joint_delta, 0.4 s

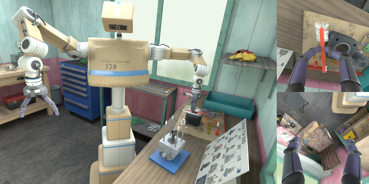R joints -40 140 19 106 -48 26 52, 372 -414 1128, 0 0 -100, 0 100 0, 126, tips 0 -74 146, 0 74 147. L joints 83 93 -105 115 -71 -10 86, 207 520 992, -1 2 -100, -91 41 2, 5, tips 0 11 145, 0 -11 146. Torso joints 664. Base. Camera 1118 -142 1519, -90 24 -36, 24 97 6

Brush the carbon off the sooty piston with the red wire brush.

R504502500498497505499500i500500500 L486631480507529491551495t500479488i500531481 T497 B500500500
